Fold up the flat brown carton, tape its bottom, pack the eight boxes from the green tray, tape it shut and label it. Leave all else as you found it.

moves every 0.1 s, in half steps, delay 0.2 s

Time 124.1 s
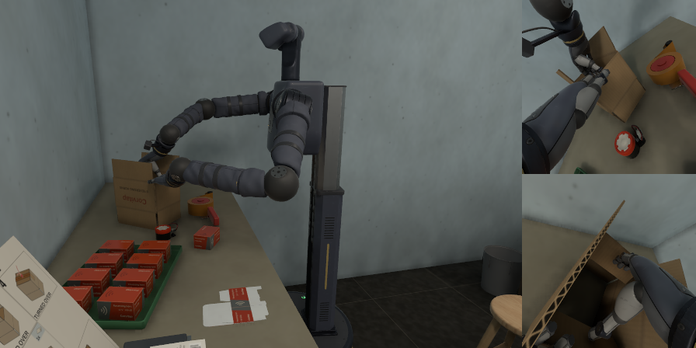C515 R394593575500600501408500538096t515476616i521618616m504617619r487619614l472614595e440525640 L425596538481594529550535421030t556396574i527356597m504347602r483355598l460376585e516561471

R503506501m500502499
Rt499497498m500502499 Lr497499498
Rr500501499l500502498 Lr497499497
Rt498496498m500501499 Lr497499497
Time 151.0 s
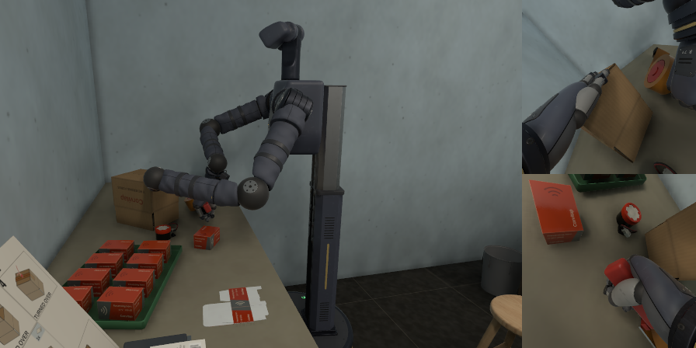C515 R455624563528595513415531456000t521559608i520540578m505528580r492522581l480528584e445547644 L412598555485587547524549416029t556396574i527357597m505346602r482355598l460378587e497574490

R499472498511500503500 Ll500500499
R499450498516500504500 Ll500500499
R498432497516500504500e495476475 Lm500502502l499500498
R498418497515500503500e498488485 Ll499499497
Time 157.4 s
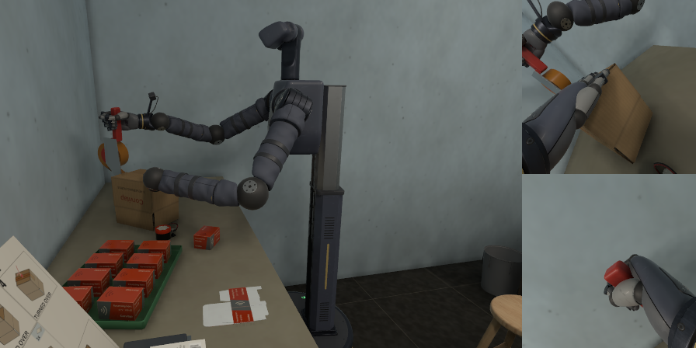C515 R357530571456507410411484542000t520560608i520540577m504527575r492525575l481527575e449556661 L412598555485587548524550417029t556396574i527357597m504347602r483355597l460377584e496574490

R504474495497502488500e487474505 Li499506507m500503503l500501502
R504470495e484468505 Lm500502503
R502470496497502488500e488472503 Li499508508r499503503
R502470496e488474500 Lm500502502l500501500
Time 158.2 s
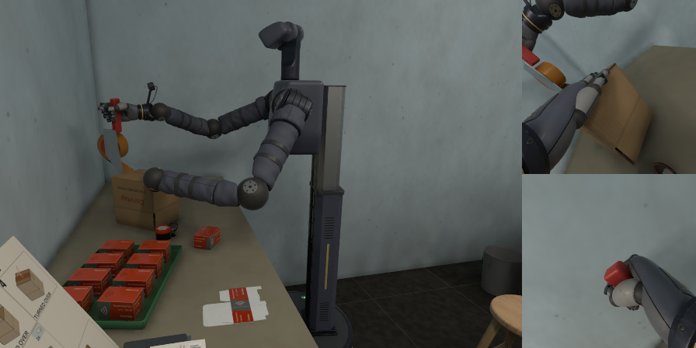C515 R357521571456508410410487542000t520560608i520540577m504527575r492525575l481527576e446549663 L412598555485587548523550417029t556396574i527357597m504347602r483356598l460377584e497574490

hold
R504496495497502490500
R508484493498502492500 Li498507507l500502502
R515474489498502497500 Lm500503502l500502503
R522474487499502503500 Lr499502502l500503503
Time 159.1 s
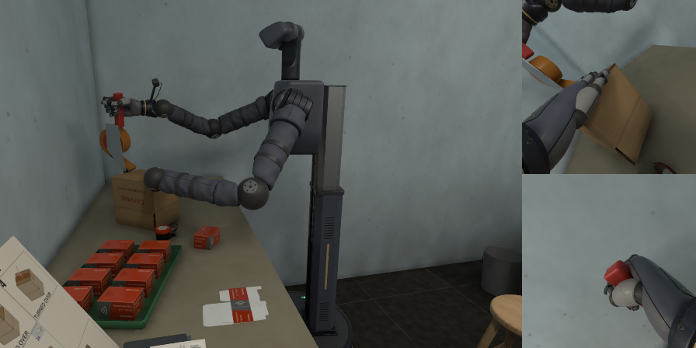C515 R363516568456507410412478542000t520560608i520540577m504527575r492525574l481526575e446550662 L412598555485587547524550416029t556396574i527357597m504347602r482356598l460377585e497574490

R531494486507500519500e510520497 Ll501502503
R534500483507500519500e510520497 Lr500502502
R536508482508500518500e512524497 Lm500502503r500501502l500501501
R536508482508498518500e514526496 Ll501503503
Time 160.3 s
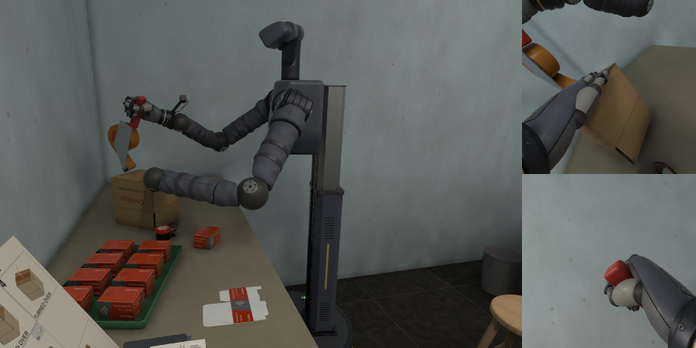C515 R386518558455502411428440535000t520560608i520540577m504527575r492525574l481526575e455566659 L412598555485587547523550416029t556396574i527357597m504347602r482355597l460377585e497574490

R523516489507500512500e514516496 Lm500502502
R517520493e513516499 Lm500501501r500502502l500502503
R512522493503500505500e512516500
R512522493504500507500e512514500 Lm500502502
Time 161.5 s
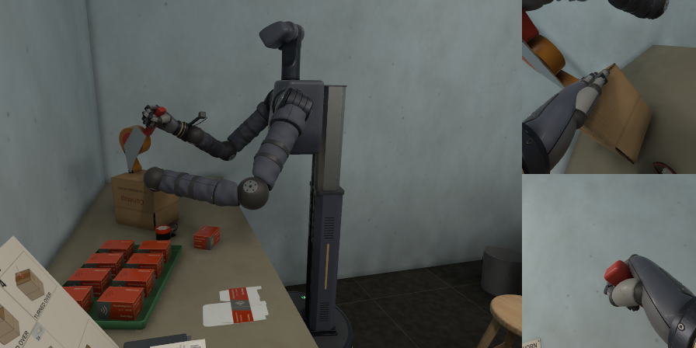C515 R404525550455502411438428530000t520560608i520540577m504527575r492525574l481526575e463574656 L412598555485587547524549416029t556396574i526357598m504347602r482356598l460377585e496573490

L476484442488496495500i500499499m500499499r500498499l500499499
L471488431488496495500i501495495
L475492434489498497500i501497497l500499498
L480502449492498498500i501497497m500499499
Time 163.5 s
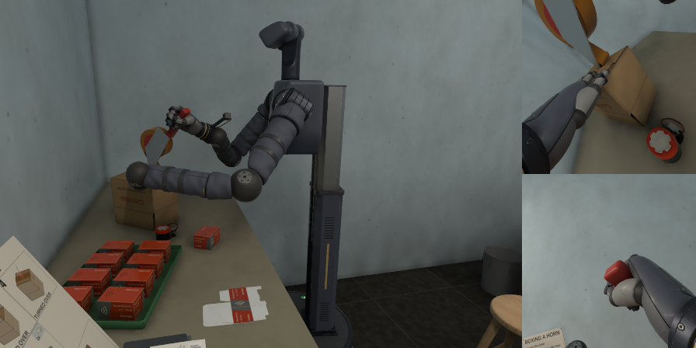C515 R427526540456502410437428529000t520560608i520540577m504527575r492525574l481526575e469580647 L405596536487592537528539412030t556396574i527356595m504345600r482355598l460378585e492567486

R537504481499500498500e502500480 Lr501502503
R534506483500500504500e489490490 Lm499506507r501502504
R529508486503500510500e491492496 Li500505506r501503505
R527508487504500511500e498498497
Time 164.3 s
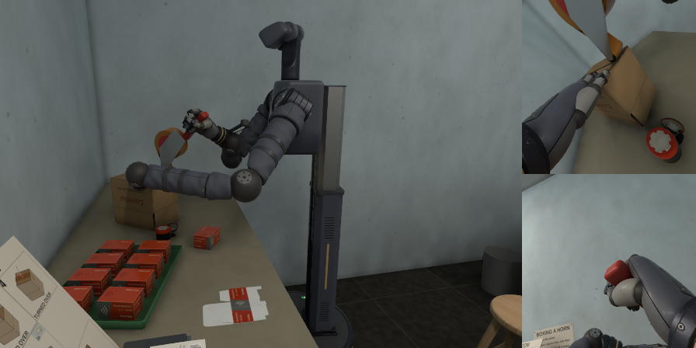C515 R444528532455501411446420526000t520560608i520540577m504527575r492525574l481526575e470580642 L405596536487592537528539412030t556396574i527356597m504346601r482355597l460378585e491567486

R502500496502498503500
Lm500507507r500500499
R497500502501500502500
R498498501 Lr499500500
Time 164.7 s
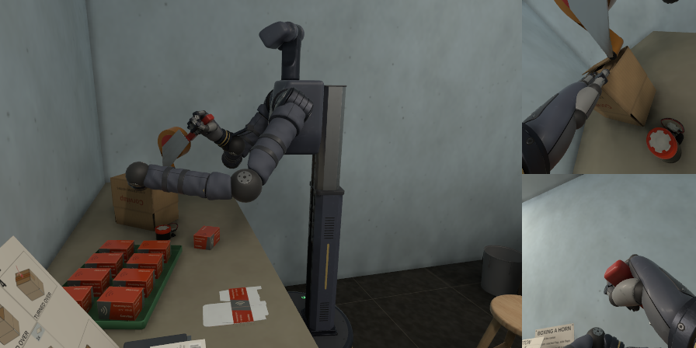C515 R447529531455500411450417525000t520560608i520540577m504527575r492525574l481526574e469580641 L405596536487592537528539412029t556396574i526357597m504346602r482354597l460378585e491567486

Rt500517487 Lr500500499
Rt499517487r500502497 Li500504504
R503500498502500503500
R515502494497498506500t499517487e500498496
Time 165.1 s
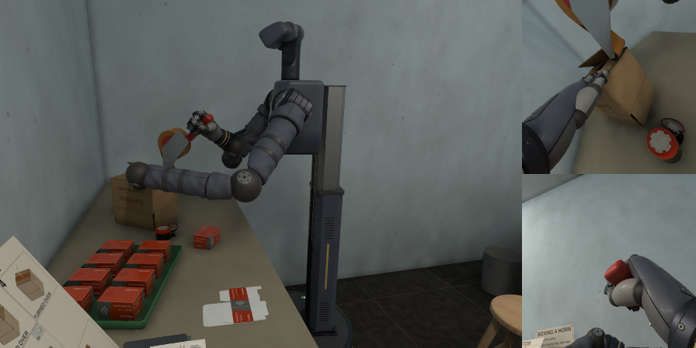C515 R447529531455500411450417525000t520560608i520540577m504527575r492525574l481525574e470580641 L405596536487592537528540412029t556396574i527357597m504347602r482355598l460378585e492567486

R523504489493498509500e492490491 Li500503503r499499498
R527504487492500510500e480482486
R525504488494500510500e480482486 Lr499499497
R521512488496498509500e494492490 Lm499506506r500499497
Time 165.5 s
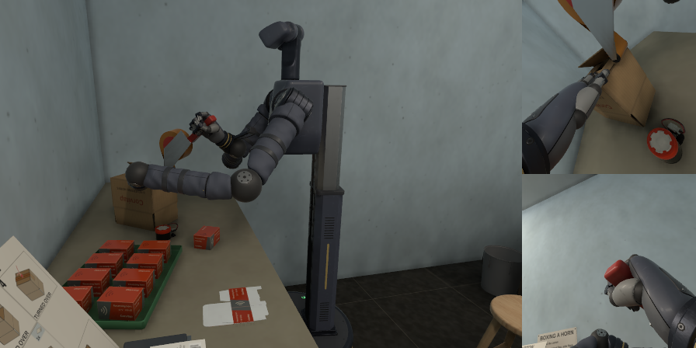C515 R451529529456493410453417529000t520560607i520540577m504527575r492526575l481525574e468578639 L405596536487592537528540413029t556396574i527357598m504347602r482356599l460378585e492567486

R516518491498498508500e503500494 Lr500499497
R509526495e504502500 Lm499505506r499498495
R503528498503500505500e502502503 Lr499497494
R502530499e501502506 Lr499497494
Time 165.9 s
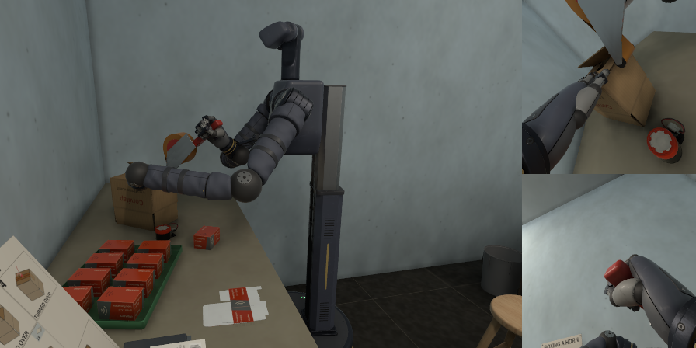C515 R455532527457487411457416533000t520560607i520540577m504527575r492526575l481525574e469578638 L405596536487592537528540413029t556396574i527357597m504347602r482355598l460378585e492567486

R500524500505500504500e500502504 Li500503503m500506506r500500501
R500512500e499500503 Lm500505506r501502504
Re498498501 Lm499506506
R499500498 Li499504504
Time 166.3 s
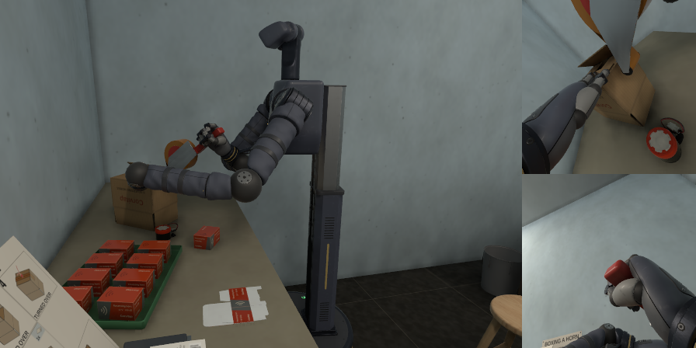C515 R456538527457487411458415533000t520560607i520540577m504527575r492526575l481525574e469579639 L405596536487592537528539412030t556396574i527356596m504346601r482353594l460378585e492567486

Li499504505m499507507r500501501
R498500501503500505500
R497500502505498513500 Lr500501501
R495502503507498517500
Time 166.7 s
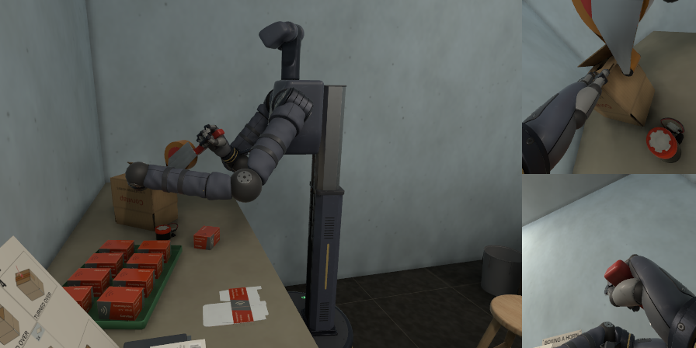C515 R456538527457487411459415532000t520560607i520540577m504527575r492526575l481525574e469579639 L405596536487592537528539412030t556396574i527356596m504346601r482355597l460378585e492567486

R492504502508498518500 Lm500507507r500501501
R492504502508496521500
R493504504508496521500 Li500504504m500507507r500501501
R495504503507498517500 Lr500501502
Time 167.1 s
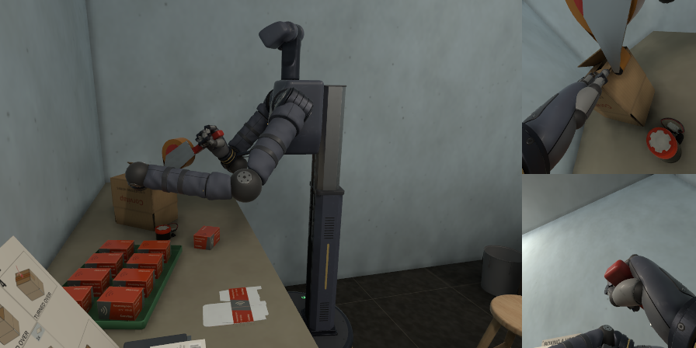C515 R455539528460485409468410529000t520560607i520540577m504527575r492526575l481525574e465576642 L405596536487592537528539412029t556396574i526357597m504347602r482355597l460378585e492567486

Rt499517487l501500496
R496498500504500507500r500501497
Rl501500495 Lm500507508r501500500
Rr500502496 Lr501501501
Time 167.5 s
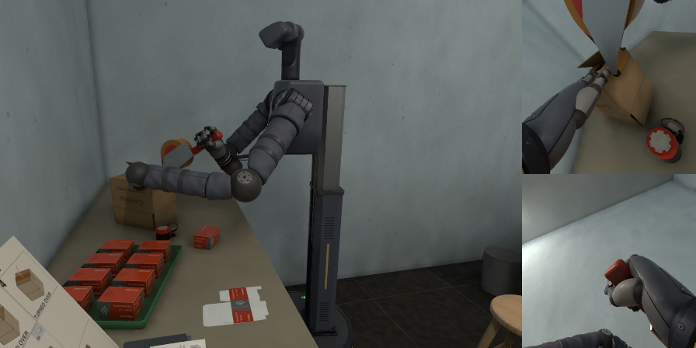C515 R455539528462484409474407527000t520560607i520540577m504526575r492526575l481525573e463575643 L405596536487592537528539412029t556396574i526357597m504347602r482355598l460378585e491567486

R497500499505498509500
R500502500507498517500 Li500503504m500507507r501500500
R500502500507498519500
R497500499506498515500 Lr500501500
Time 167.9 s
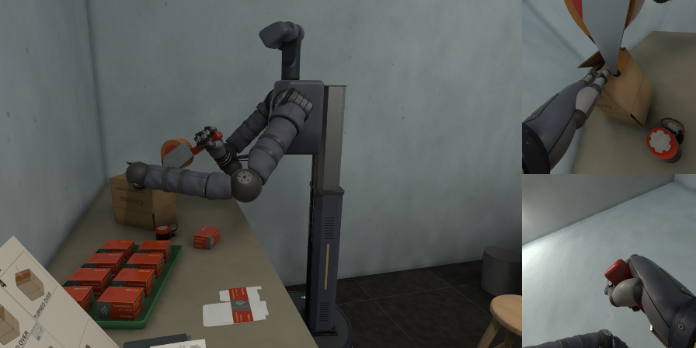C515 R455539528463483408476407526000t520560607i520540577m504526575r492527574l481525573e463574643 L405596536487592537528540413029t556396574i526357597m504347602r482355598l460378585e492567486

Li501503503r500501500
Li501502502m501507507r500501501
Li501502503
R496502500 Li501503503
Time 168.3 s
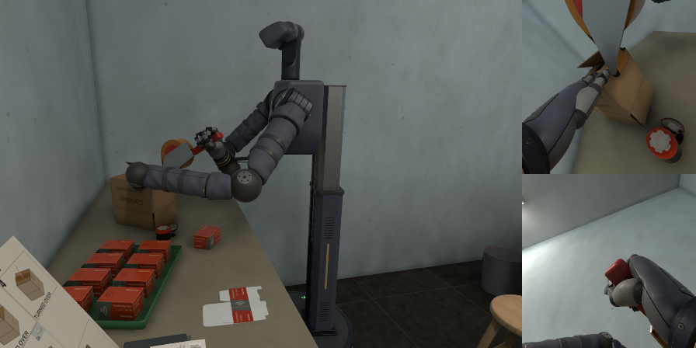C515 R456540528465483408481405525000t520560607i520540577m504526575r492527574l481525573e462573644 L405596536487592537528539413029t556396574i527356597m504347602r483355597l460378585e492567486

R494512501505498509500 Li501503503r499501502
R494522501 Li501502502m501507508
R494524501506500510500 Li500503503
R494524501504500511500 Lr500503503
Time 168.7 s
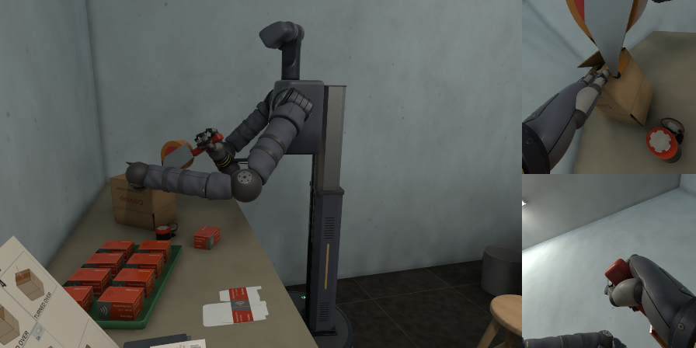C515 R456542528465483408481405525000t520560607i520540577m504526575r492527574l481525573e462573644 L405596536487592537528539413030t556396574i527356597m504346601r482355597l460378585e491567486

R495526503504498511500
R500520500506498506500
R508502493501502495500 Lr500501500
R521486488499502487500
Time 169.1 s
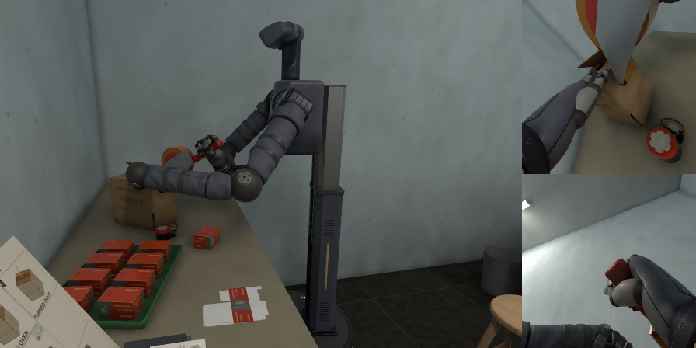C515 R456547528466483408483405524000t520560608i520540577m504526575r492527574l481525573e463574644 L404596536487592537528539413029t556396574i527357597m504346602r482355598l460378585e491567486

R530472485499502487500e535528477 Lm500507507
R529462486498502489500e540530477 Lr499502502
R525454488e526516478
R522448490502500499500e510504478
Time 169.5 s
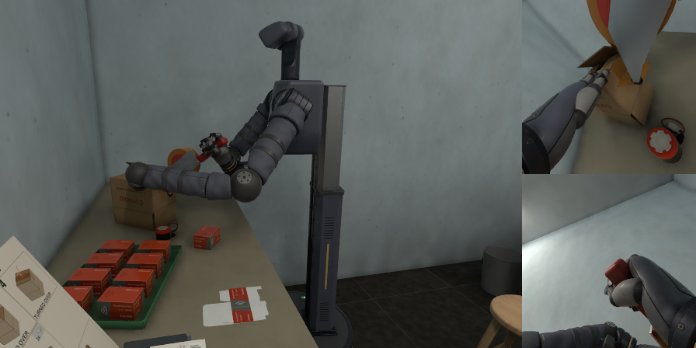C515 R461542525462484409472408528000t520560608i520540577m504526575r492528575l481525573e470580639 L404596536487592537528540413029t556396574i527357597m504346602r482355597l460378585e491567486

R520442491502500499500e504498475 Lr500502503
R518434492501500497500e494488474
R510422494e486480471 Li500503504
R503414498502500499500e476470470 Lr500501501
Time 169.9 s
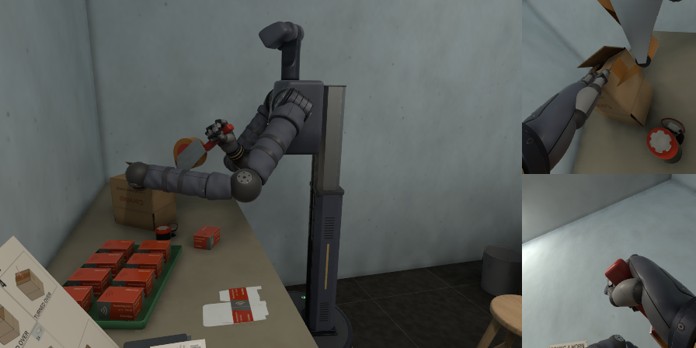C515 R466529523461484409469409529000t520560608i520540577m504526575r492528575l481525573e472580634 L404596536487592537528540413029t556396574i527357597m504347602r482356598l460378585e491567486

R502410499501500497500e455448466
R502424499e448438470 Li501502503
R502460499e469460486 Li501502502
Re489484497
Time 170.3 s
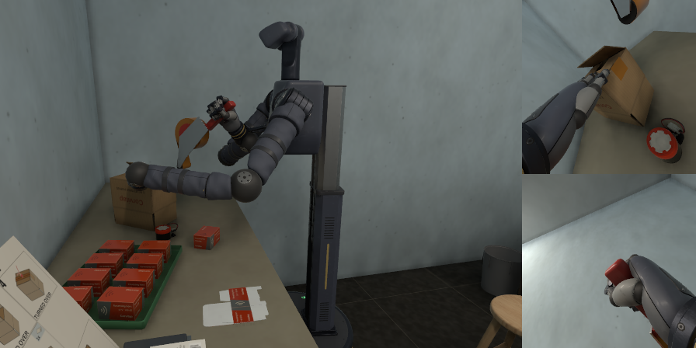C515 R467511523461484410467411530000t520560608i520540577m504526575r492528575l481525573e464571627 L404596536487592537528540413030t556396574i527356597m504346602r482355597l460378585e492567486

Lr500501501
hold
Li500503503
R499500498503500501500 Lr501501502
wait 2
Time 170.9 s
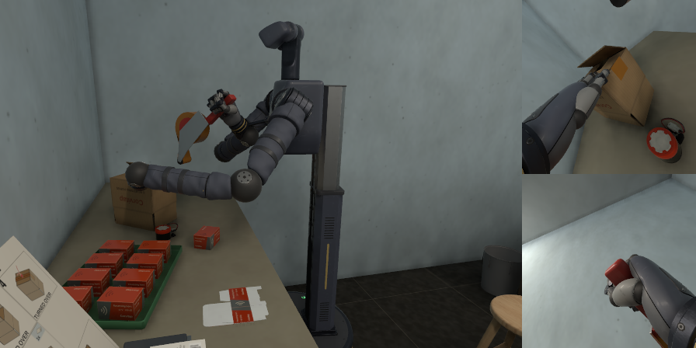C515 R467510523460484410467411530000t520560608i520540577m504526575r492528575l481525573e463569627 L404596536487592537528539413029t556396574i527356597m504346602r482355597l460378585e492567486

R464474533501496495500e447452533 Lr500500501
R429448565499490487500e406402569 Lm500508508r500501502
R414438578501490486500e416400586 Lr500503503
R410440576501492486500e449434588 Lm501508508r500504505
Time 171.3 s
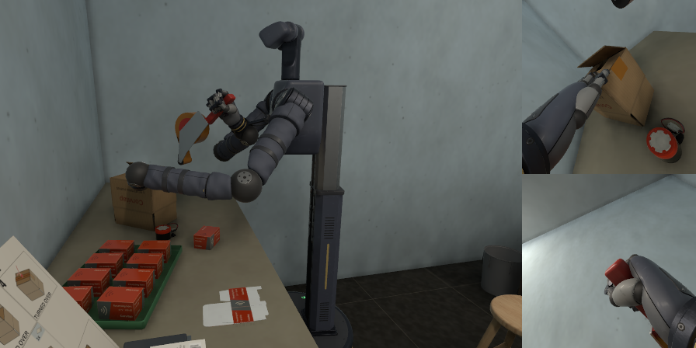C515 R462506527462485409462413531000t520560608i520540577m504526575r492528575l481525573e453560634 L405596536487592537528540413030t556396574i527357597m504346602r483354597l460378585e492567486

R408450568498494485500e471458584 Lr500502502
R398460560498498485500e483468577
R390468553496500486500e489472569 Li500502503r500502502
R386474551495500484500e497482558 Lr500501500
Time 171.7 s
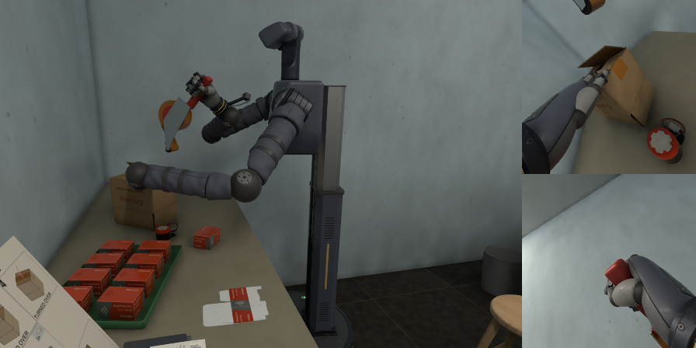C515 R442495543466487407449419530000t520560608i520540577m504526575r492528575l481525573e446550652 L405596536487592537528540413029t556396574i527357597m504347602r483355598l460378585e492567486

R386476551495500484500e500490548 Lr499500499
R386478551496502486500e500484544 Li500502502m500507507r499500500
R387482548496502486500e498478536 Lr500501501
R385486544495500484500e496476528 Li500502501r500501501
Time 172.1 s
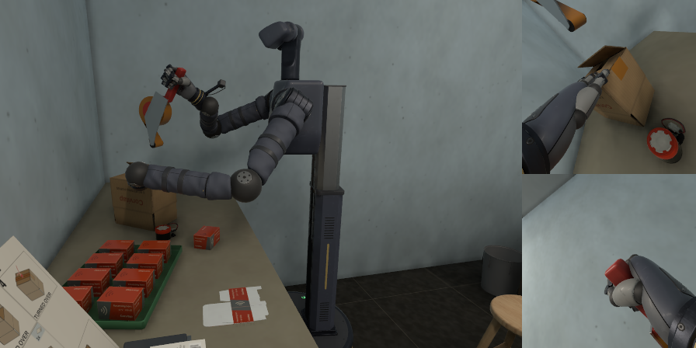C515 R420490553465487407440427533000t520560608i520540577m504526575r492528575l481525573e445548661 L404596536487592537528540413029t556396574i527356597m504347602r482355597l460378585e492567486

R380496536495500484500e496482516 Li500503503
R379506527495502484500e495490496
R378516518497502483500e499508475 Lm500507508r500501502
R378522513497502483500e500516456
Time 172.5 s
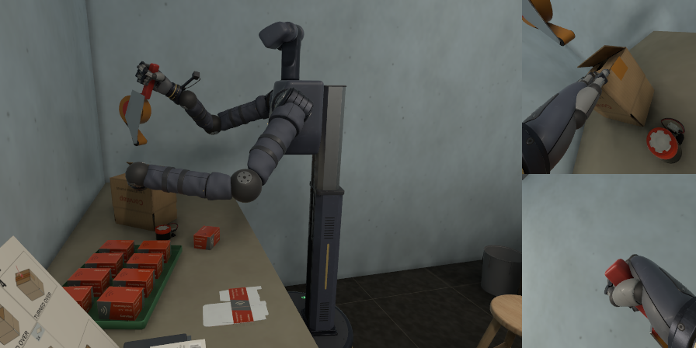C515 R391487563463487408431438537000t520560608i520540577m504526575r492528575l481525573e445544666 L404596536487592537528539413029t556396574i527357596m504347602r482355597l460378585e492567486

R378524513495502484500
R386524511495502484500 L502508499r501501501
R431514505 L501486497i499503503r501500500
R478504499501500497500 L500460493
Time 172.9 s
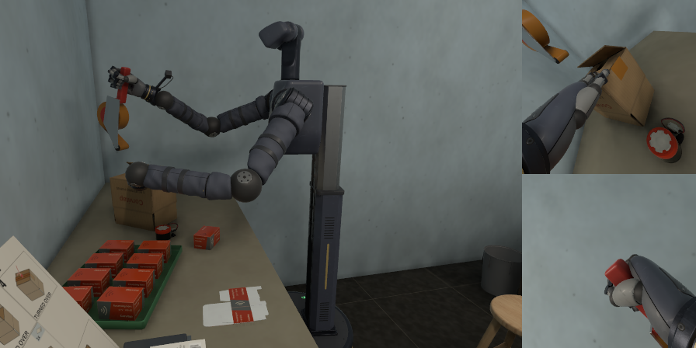C515 R364492567461487409423450540000t520560608i520540577m504526575r492528575l481525573e444546656 L404596536487592537528539412030t556396574i527356597m504346602r482355597l460378585e492567486

L499436491
R506496499 L500420493i500499500m500505505r499500500e488466479
R504498500503502501500 L502404503i501498498m500496495e486462480
L507404512i501498498m500494493
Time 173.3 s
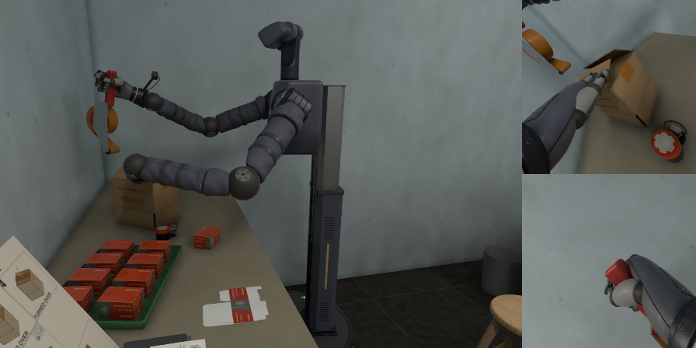C515 R358493568461487409422453540000t520560608i520540577m504526575r492528575l481525573e444545654 L404586534488593536528538412025t556396574i526359599m504353609r483355597l460378585e490562483

R502498499502500499500 L506438510m500494493
Lm500497497
L500498500
L500500500
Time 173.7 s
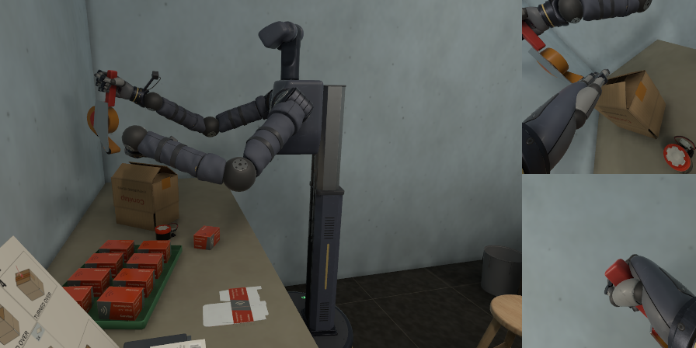C515 R358493568460487409422453541000t520560608i520540577m504526575r492528575l481525573e444545654 L405570536488593535528537412029t556396574i527357597m504348603r482355597l460378585e488557481

hold
hold
R504498502
R505496501 L503498501
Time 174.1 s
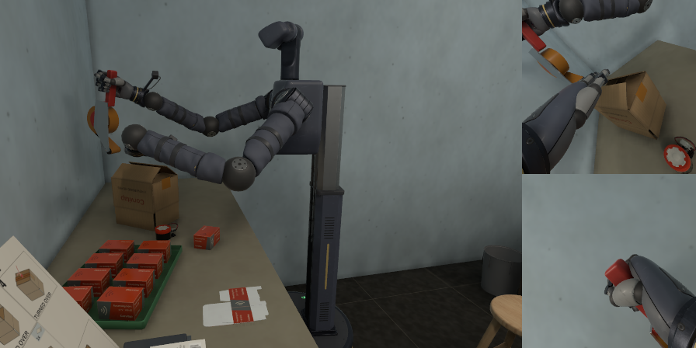C515 R358493567460487409421453541000t520560607i520540577m504526575r492528575l481525573e444545655 L405570536488593535529537412029t556396574i527356597m504347602r482355597l460378585e487557481

hold
R503496501
hold
hold
R503502501503502501500 L514516529504498502500
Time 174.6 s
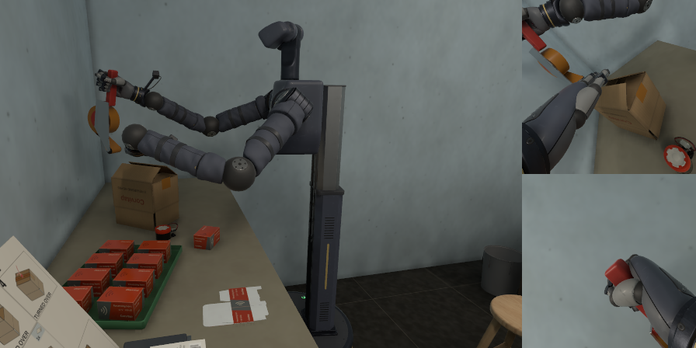C515 R358493568460487409422453541000t520560607i520540577m504526575r492528575l481525573e444545655 L405570536488593535528537412029t556396574i527356597m504347602r482355597l460378585e487557481

R505506501 L526530557509498504500
R506508503502502499500 L530534568511500503500
R506506503502502499500 L528534567511500503500
R505508501503502501500 L524540558508500502500
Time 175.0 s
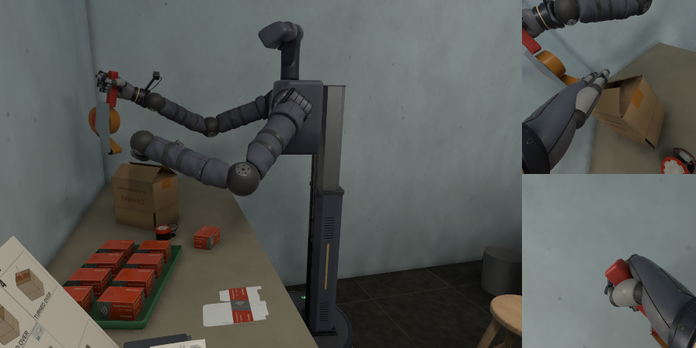C515 R359494568459488410422453542000t520560607i520540577m504526575r492528575l481525573e444546655 L408575544487591539529541414029t556396574i527356597m504347602r482355597l460378585e490561482

R504508502503502501500 L517542541506498503500
R505508501504502500500 L510540522
R505508501504504500500 L506540506
R505508501 L502540499
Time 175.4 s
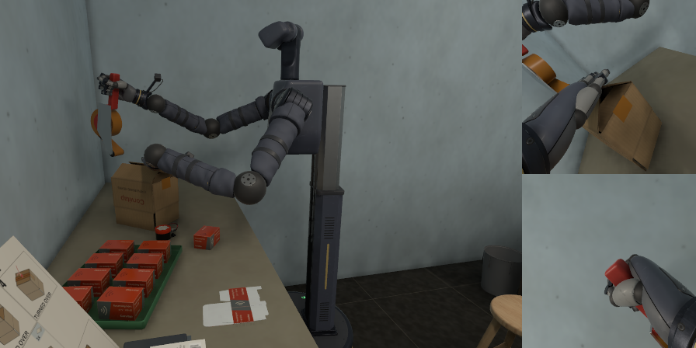C515 R360497569457489410422454543000t520560607i520540577m504526575r492528575l481525573e445548656 L412584555485588544529547416029t556396574i527356597m504347602r482355597l460378585e496569486

R505508501502502499500e502504503 L499538498
R504508502503502501500e501502506 L498540497
R504508502503502501500e501502506 L499544494i500500499r500501501
R503508501502504499500e501502506 L500548496r500502502
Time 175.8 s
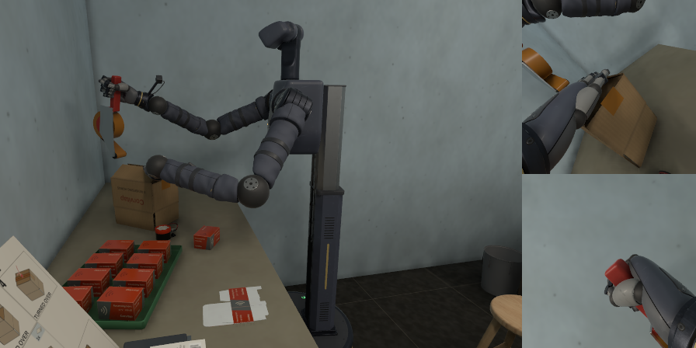C515 R361499569455490411423454544000t520560607i520540577m504526575r492528575l481525573e446549657 L412592555484588545528548417030t556396574i527356597m504346601r482353595l460378585e497572488

R503508501e500502504 L501546497i499500500r500503504
Re500500504 L501532497r499504505l499499500
R500500500503500501500 Li500501502m501503504r499505506l499500500
Li501503504m501504505l499502503
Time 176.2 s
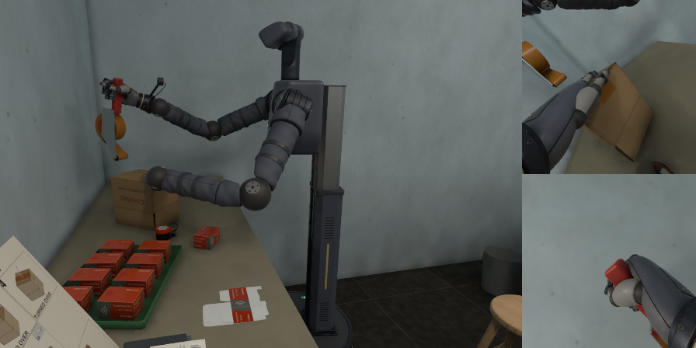C515 R361501569454490412424454545000t520560607i520540577m504526575r492528575l481525573e446550657 L412599555483587546528549417032t556396574i526354594m504344599r483352594l461375582e498574489

Li501504505r499505506l500504504
Lr498505506l500505505
Li500504504m501504505r498505506l500505505
R497500499 Li500504504m501504504r498504504l499502501
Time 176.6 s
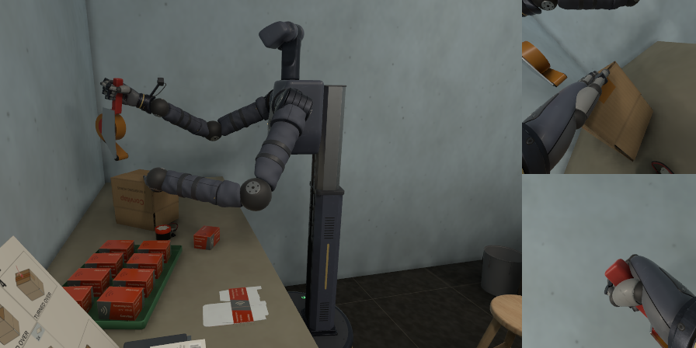C515 R361500570454490412424454545000t520560607i520540577m504526575r492528575l481525573e446550657 L412599555483587546527549417031t556396574i527355595m504345601r483354597l461377585e499575490

R495502499 Li500504504l499501500
Li500504504m501503503l499500499
Li500504505r499504503l499500499
Ll499501499
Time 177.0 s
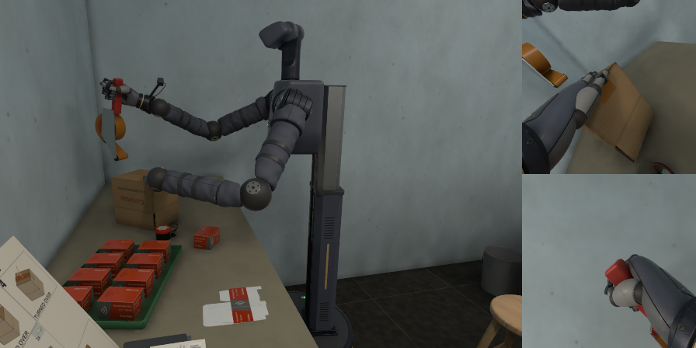C515 R361501570454490412424454545000t520560607i520540577m504526575r492528575l481525573e446551657 L412599555482587546527549417030t556396574i527356596m504347602r482355598l460378586e499575490

Lm502504504r499504504l499501499
R487514498502500499500 Lr499503503l499501498
R466540501498498497500 Li501504505r499502503l499500497
R460560503497496495500 Lm502504505r499503504l499501499
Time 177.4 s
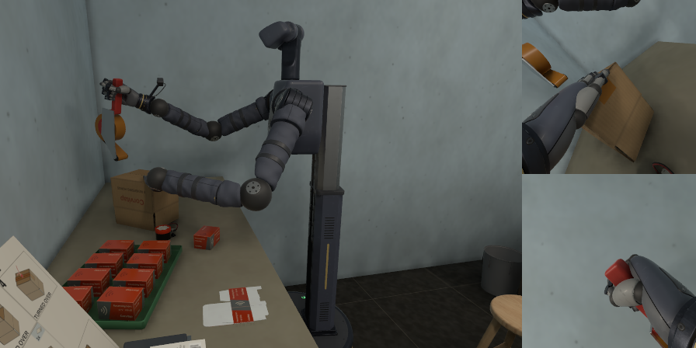C515 R360502570454490412424454545000t520560607i520540577m504526575r492528575l481525573e447551656 L412599555482587546527550418030t556396574i526356596m504347601r482356597l460377585e499575490

R469564502498498497500e521540465 Ll500501499
R482558501e524540465 Li500504504l500500499
R491554501502500499500e527540463 Lm501505506
R494554501501500497500e532540456 Li500504505r498505505l500500501
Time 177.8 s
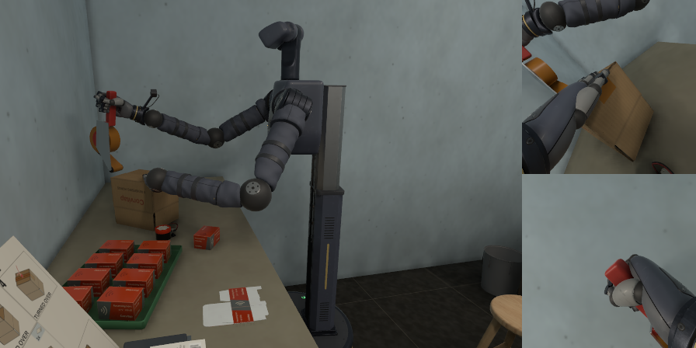C515 R353515570455489411422457545000t520560607i520540577m504526575r492528575l481525573e451560648 L412599555483587547528550418030t556396574i527355595m505346601r483355597l459378583e499575490

R496554500e537540448 Li500506506l501500503
R497542499e530528457 Lr498505506
R497520499e512510481 Li500505505m500505506l501502503
Re501500497 Li500506507l500501501
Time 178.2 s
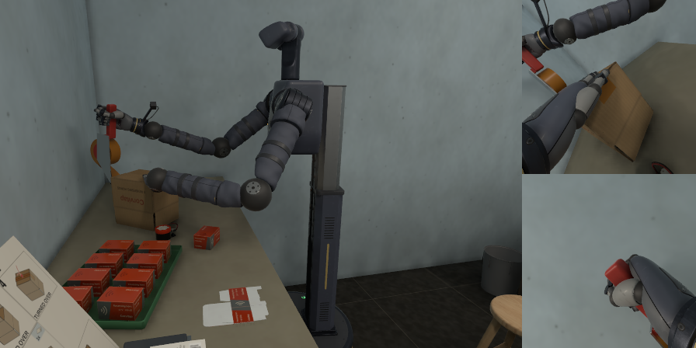C515 R353525570455489411421459545000t520560607i520540577m504526575r492528575l481525573e457567640 L412599555483587547528550418030t556396574i527356596m505346601r482355597l460376584e499575490

R497500499 Lm500506505r498504504l500501501
Lm500507507r499505505l500500501
Lm501505505
R502498496500500493500
